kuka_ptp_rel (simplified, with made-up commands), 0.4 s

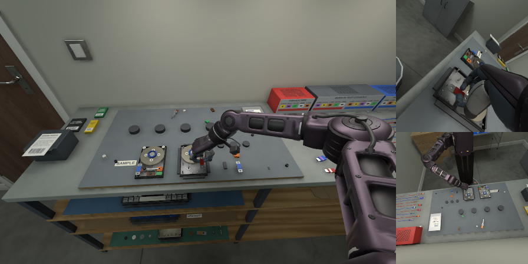R joints 90 35 -107 90 119 -46 -51, 492 -35 889, 0 -1 -100, -1 100 -1, 3, tips 15 27 91, 15 49 92, 5 37 54, -8 34 49, -18 34 44. Torso joints 641. Base. Camera 135 -6 1368, 73 -3 -68, -5 -100 0

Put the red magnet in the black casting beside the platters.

PTP_REL {A1 -1.16, A2 -9.08, A3 -1.17, A4 -2.87, A5 -3.12, A6 4.33, A7 6.77}
GRIP(0.1)
SET_middle({middle_x 0.0, middle_y 0.5, middle_z -1.0})
SET_ring({ring_x 0.1, ring_y 1.0, ring_z -1.1})
SET_little({little_x -0.4, little_y 0.4, little_z -1.0})
SET_torso({t1 4.5})
